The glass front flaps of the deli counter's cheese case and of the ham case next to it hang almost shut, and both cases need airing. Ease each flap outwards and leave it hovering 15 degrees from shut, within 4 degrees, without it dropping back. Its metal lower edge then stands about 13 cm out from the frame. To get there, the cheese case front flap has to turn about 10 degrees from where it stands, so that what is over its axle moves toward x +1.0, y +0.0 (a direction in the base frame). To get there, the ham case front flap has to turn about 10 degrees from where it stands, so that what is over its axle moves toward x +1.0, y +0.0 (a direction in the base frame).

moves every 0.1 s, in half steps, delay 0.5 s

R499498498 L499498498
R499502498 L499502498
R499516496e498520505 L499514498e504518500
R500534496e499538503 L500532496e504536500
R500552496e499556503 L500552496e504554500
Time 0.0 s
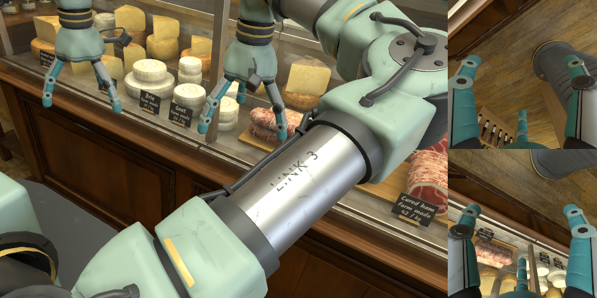C537 R516580383500600500414500551142t500418647i571541647m429541647e546531320 L435589410500600500586500449142t500582647i571459647m429459647e367548413

R501562497e500564504 L501562497e503564501
R499562498e500564504 L499562498e503562501
R499560498e500562504 L499558498e503562501
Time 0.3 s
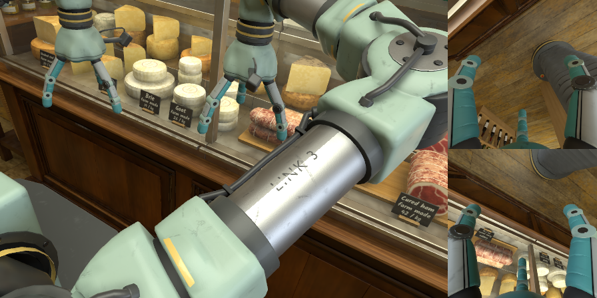C537 R516580383500600500414500551142t500418647i571541647m429541647e546531320 L435590410500600500586500449142t500582647i571459647m429459647e367549413

R499554496e500558504 L499554496e503558501
R500544496e497552503 L499544496e504550500
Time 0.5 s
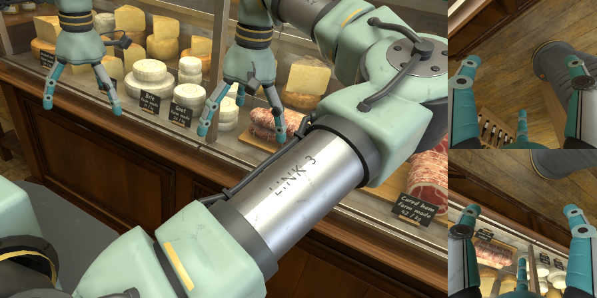C537 R516583383500600500414500551142t500418647i571541647m429541647e546533320 L434592410500600500586500449142t500582647i571459647m429459647e367551413

R501528497e494538502 L501528497e504536500
hold
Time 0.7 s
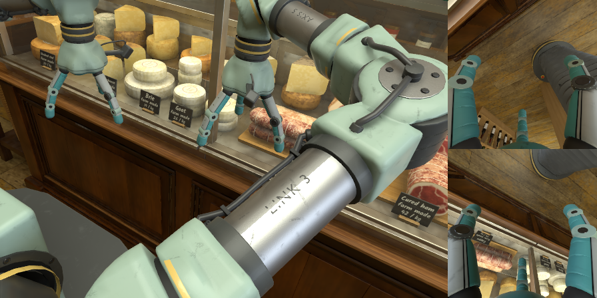C537 R516588383500600500414500551142t500418647i571541647m429541647e546538320 L435597410500600500586500449142t500582647i571459647m429459647e367556413

R499500498 L501500497
hold
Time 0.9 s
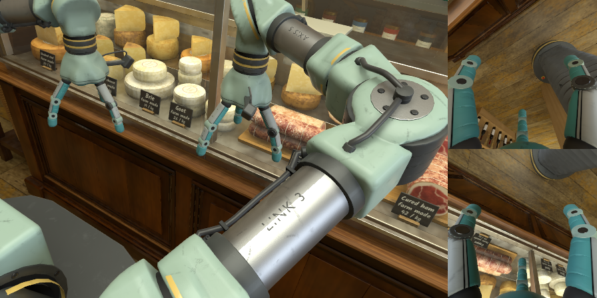C537 R516594383500600500414500551142t500418647i571541647m429541647e547544320 L435603410500600500586500449142t500582647i571459647m429459647e367561413

hold
hold
